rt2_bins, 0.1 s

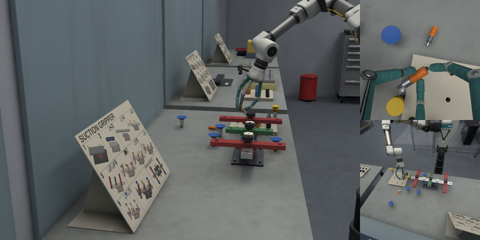R 516 -406 119, 37 0 -93, -32 -94 -13, 24, tips 0 -15 200, 23 13 200, -12 8 201. Base. Camera 455 1519 603, 17 -95 -27, -98 -18 0

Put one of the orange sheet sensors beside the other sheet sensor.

0 142 120 125 116 121 151 242 128 128 128 128 128 128 128 128 128 128 128 128
